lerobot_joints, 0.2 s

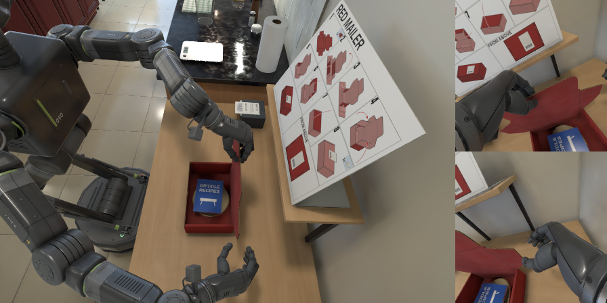R joints 61 37 -16 46 88 -66 8, 676 -355 994, 13 84 -53, 99 -16 0, 35, tips 15 22 125, 21 72 125, 4 71 125, -12 72 122, -28 74 109. L joints 103 -8 -86 51 57 -69 74, 653 -130 1097, 19 -19 -96, -98 -11 -17, 0, tips 15 -38 124, 21 -52 125, 4 -52 125, -13 -52 122, -28 -52 109. Torso joints 280. Base. Camera 609 -492 1647, 1 57 -82, 99 9 7
{"right_j1.pos": 60.7, "right_j2.pos": 37.0, "right_j3.pos": -15.6, "right_j4.pos": 45.9, "right_j5.pos": 88.1, "right_j6.pos": -65.9, "right_j7.pos": 8.1, "right_grip.pos": 36, "right_thumb_x.pos": 15.3, "right_thumb_y.pos": 21.9, "right_thumb_z.pos": 124.7, "right_index_x.pos": 20.9, "right_index_y.pos": 71.8, "right_index_z.pos": 125.5, "right_middle_x.pos": 4.1, "right_middle_y.pos": 71.5, "right_middle_z.pos": 124.9, "right_ring_x.pos": -12.1, "right_ring_y.pos": 72.1, "right_ring_z.pos": 121.8, "right_little_x.pos": -27.7, "right_little_y.pos": 74.1, "right_little_z.pos": 108.9, "left_j1.pos": 103.5, "left_j2.pos": -7.6, "left_j3.pos": -86.3, "left_j4.pos": 51.2, "left_j5.pos": 57.2, "left_j6.pos": -69.5, "left_j7.pos": 73.6, "left_grip.pos": 0, "left_thumb_x.pos": 15.3, "left_thumb_y.pos": -37.8, "left_thumb_z.pos": 124.2, "left_index_x.pos": 21.1, "left_index_y.pos": -52.2, "left_index_z.pos": 124.6, "left_middle_x.pos": 3.9, "left_middle_y.pos": -51.8, "left_middle_z.pos": 125.4, "left_ring_x.pos": -12.8, "left_ring_y.pos": -51.6, "left_ring_z.pos": 121.9, "left_little_x.pos": -28.0, "left_little_y.pos": -52.4, "left_little_z.pos": 109.3, "t1.pos": 280.5, "forward.pos": 0.0, "left.pos": 0.0, "turn_left.pos": 0.0}

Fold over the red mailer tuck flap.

{"right_j1.pos": 60.7, "right_j2.pos": 37.0, "right_j3.pos": -15.6, "right_j4.pos": 46.0, "right_j5.pos": 88.1, "right_j6.pos": -65.9, "right_j7.pos": 8.1, "right_grip.pos": 36, "right_thumb_x.pos": 15.3, "right_thumb_y.pos": 22.0, "right_thumb_z.pos": 124.7, "right_index_x.pos": 20.9, "right_index_y.pos": 71.5, "right_index_z.pos": 125.1, "right_middle_x.pos": 3.3, "right_middle_y.pos": 71.5, "right_middle_z.pos": 125.4, "right_ring_x.pos": -12.1, "right_ring_y.pos": 72.0, "right_ring_z.pos": 121.8, "right_little_x.pos": -27.7, "right_little_y.pos": 74.3, "right_little_z.pos": 109.0, "left_j1.pos": 103.5, "left_j2.pos": -7.6, "left_j3.pos": -86.4, "left_j4.pos": 51.2, "left_j5.pos": 57.2, "left_j6.pos": -69.5, "left_j7.pos": 73.7, "left_grip.pos": 0, "left_thumb_x.pos": 18.3, "left_thumb_y.pos": -65.8, "left_thumb_z.pos": 111.2, "left_index_x.pos": 20.1, "left_index_y.pos": -40.2, "left_index_z.pos": 118.6, "left_middle_x.pos": 4.7, "left_middle_y.pos": -43.7, "left_middle_z.pos": 121.3, "left_ring_x.pos": -11.4, "left_ring_y.pos": -46.7, "left_ring_z.pos": 120.0, "left_little_x.pos": -27.0, "left_little_y.pos": -50.4, "left_little_z.pos": 108.3, "t1.pos": 280.4, "forward.pos": 0.0, "left.pos": 0.0, "turn_left.pos": 0.0}
